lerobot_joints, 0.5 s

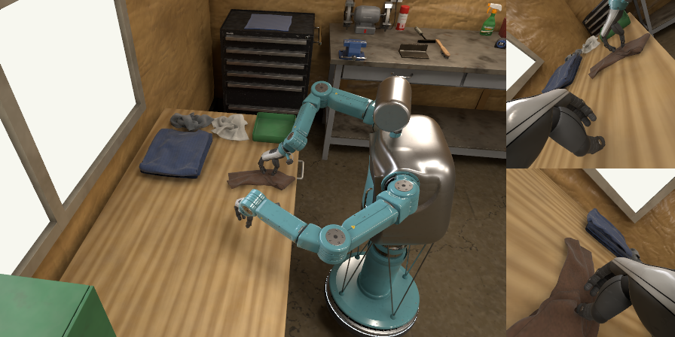R joints 109 28 -110 107 51 -76 101, 573 -112 855, 3 0 -100, 98 -21 3, 26, tips 15 26 124, 21 67 126, 4 67 125. L joints 92 48 -76 79 99 -62 -29, 619 240 902, 0 0 -100, -57 82 0, 31, tips 15 -24 124, 21 -70 125, 4 -70 125. Torso joints 210. Base. Camera 444 1211 1979, 11 -76 -64, -99 -15 1
{"right_j1.pos": 109.3, "right_j2.pos": 27.9, "right_j3.pos": -109.9, "right_j4.pos": 106.7, "right_j5.pos": 50.8, "right_j6.pos": -75.8, "right_j7.pos": 101.2, "right_grip.pos": 27, "right_thumb_x.pos": 14.7, "right_thumb_y.pos": 26.2, "right_thumb_z.pos": 124.4, "right_index_x.pos": 21.3, "right_index_y.pos": 67.2, "right_index_z.pos": 125.8, "right_middle_x.pos": 3.9, "right_middle_y.pos": 67.0, "right_middle_z.pos": 125.2, "left_j1.pos": 92.4, "left_j2.pos": 48.3, "left_j3.pos": -75.6, "left_j4.pos": 79.2, "left_j5.pos": 99.1, "left_j6.pos": -62.2, "left_j7.pos": -28.6, "left_grip.pos": 32, "left_thumb_x.pos": 14.7, "left_thumb_y.pos": -23.9, "left_thumb_z.pos": 124.2, "left_index_x.pos": 20.8, "left_index_y.pos": -69.9, "left_index_z.pos": 125.3, "left_middle_x.pos": 3.7, "left_middle_y.pos": -70.1, "left_middle_z.pos": 125.1, "t1.pos": 210.0, "forward.pos": 0.0, "left.pos": 0.0, "turn_left.pos": 0.0}

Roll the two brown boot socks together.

{"right_j1.pos": 110.4, "right_j2.pos": 28.1, "right_j3.pos": -109.5, "right_j4.pos": 108.3, "right_j5.pos": 50.9, "right_j6.pos": -77.5, "right_j7.pos": 101.6, "right_grip.pos": 28, "right_thumb_x.pos": 14.9, "right_thumb_y.pos": 26.1, "right_thumb_z.pos": 124.5, "right_index_x.pos": 21.3, "right_index_y.pos": 67.3, "right_index_z.pos": 125.8, "right_middle_x.pos": 4.0, "right_middle_y.pos": 67.1, "right_middle_z.pos": 125.4, "left_j1.pos": 92.4, "left_j2.pos": 48.3, "left_j3.pos": -75.6, "left_j4.pos": 79.2, "left_j5.pos": 99.1, "left_j6.pos": -62.2, "left_j7.pos": -28.6, "left_grip.pos": 33, "left_thumb_x.pos": 14.9, "left_thumb_y.pos": -23.7, "left_thumb_z.pos": 124.2, "left_index_x.pos": 20.8, "left_index_y.pos": -69.9, "left_index_z.pos": 125.2, "left_middle_x.pos": 3.8, "left_middle_y.pos": -69.4, "left_middle_z.pos": 125.1, "t1.pos": 210.0, "forward.pos": 0.1, "left.pos": 0.0, "turn_left.pos": 0.0}
